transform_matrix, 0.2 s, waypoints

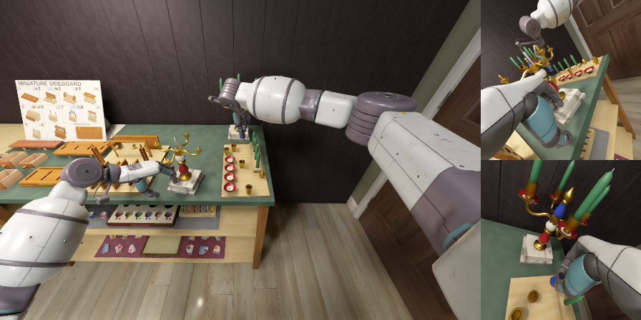R 914 -361 118, 2 -2 -100, 58 -81 3, 3, tips 21 42 153, 24 75 155, 9 55 79. L 769 41 44, 11 -31 -94, -30 90 -33, 61, tips 22 -17 153, 30 -99 155, 6 -99 155. Base. Head -24 40. Camera 218 -35 565, 70 -32 -64, -41 -91 0
right matrix: 0.813 0.583 0.021 0.914 0.583 -0.812 -0.023 -0.361 0.003 0.031 -1.000 0.118; gripper: 0.003; thumb: 0.021 0.042 0.153; index: 0.024 0.075 0.155; middle: 0.009 0.055 0.079
left matrix: -0.947 -0.301 0.109 0.769 -0.320 0.895 -0.311 0.041 -0.004 -0.329 -0.944 0.044; gripper: 0.061; thumb: 0.022 -0.017 0.153; index: 0.030 -0.099 0.155; middle: 0.006 -0.099 0.155
base: 0.000 0.000 0.000
head: -0.422 0.690

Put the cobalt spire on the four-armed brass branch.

right matrix: 0.752 0.658 0.024 0.901 0.659 -0.752 -0.020 -0.324 0.005 0.031 -1.000 0.155; gripper: 0.000; thumb: 0.023 0.056 0.149; index: 0.026 0.061 0.151
left matrix: -0.948 -0.303 0.101 0.769 -0.319 0.898 -0.303 0.041 0.001 -0.320 -0.948 0.040; middle: 0.006 -0.098 0.155
